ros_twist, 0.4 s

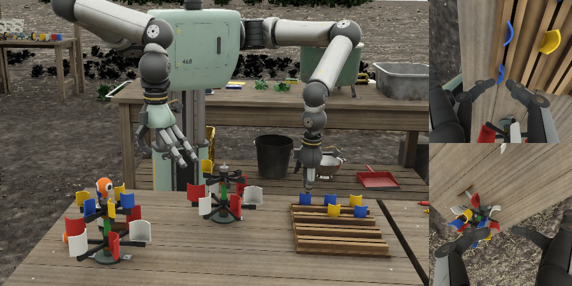R 554 -289 1134, -1 0 -100, 82 57 -1, 34, tips 0 -27 129, 23 102 129, 0 25 131, -23 101 131. L 478 233 938, -9 3 -99, 92 -38 -10, 17, tips 0 18 145, 23 -102 129, 0 -17 147, -23 -96 135. Base. Camera 1661 -600 1550, -87 37 -31, 39 92 1

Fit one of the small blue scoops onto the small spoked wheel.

right_twist: {linear: {x: 0.000, y: 0.000, z: 0.000}, angular: {x: 0.00, y: 0.00, z: 0.00}}
right_gripper: {position: 0.035}
right_thumb: {thumb_x: 0.000, thumb_y: 0.000, thumb_z: 0.000}
right_index: {index_x: 0.000, index_y: 0.000, index_z: 0.000}
right_middle: {middle_x: 0.000, middle_y: 0.000, middle_z: 0.000}
right_ring: {ring_x: 0.000, ring_y: 0.000, ring_z: 0.000}
left_twist: {linear: {x: 0.001, y: -0.003, z: -0.002}, angular: {x: 0.00, y: 0.00, z: -0.02}}
left_gripper: {position: 0.017}
left_thumb: {thumb_x: 0.000, thumb_y: 0.000, thumb_z: 0.000}
left_index: {index_x: 0.000, index_y: 0.000, index_z: 0.000}
left_middle: {middle_x: 0.000, middle_y: 0.000, middle_z: 0.000}
left_ring: {ring_x: 0.000, ring_y: 0.000, ring_z: 0.000}
cmd_vel: {linear: {x: 0.000, y: 0.000}, angular: {z: 0.000}}
